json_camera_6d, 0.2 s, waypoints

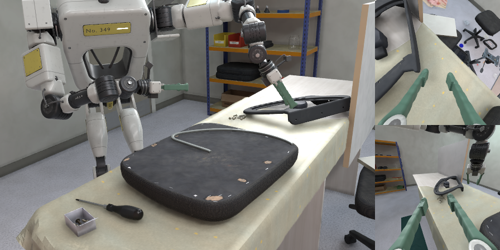R -28 -163 1578, 87 -5 49, 50 10 -86, 55. L 426 -94 1518, 59 78 22, 3 25 -97, 50. Camera 580, -4 -94 -34
{"right": {"position": [-0.028, -0.163, 1.578], "rotation": [0.003, -0.993, -0.115, 0.498, 0.101, -0.861], "gripper": 0.055}, "left": {"position": [0.426, -0.094, 1.518], "rotation": [0.808, -0.576, -0.121, 0.031, 0.247, -0.969], "gripper": 0.050}}

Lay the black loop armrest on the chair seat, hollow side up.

{"right": {"position": [-0.003, -0.152, 1.595], "rotation": [0.128, -0.930, -0.344, 0.464, 0.362, -0.808], "gripper": 0.055}, "left": {"position": [0.485, -0.108, 1.592], "rotation": [0.758, -0.646, 0.094, 0.276, 0.187, -0.943], "gripper": 0.050}}
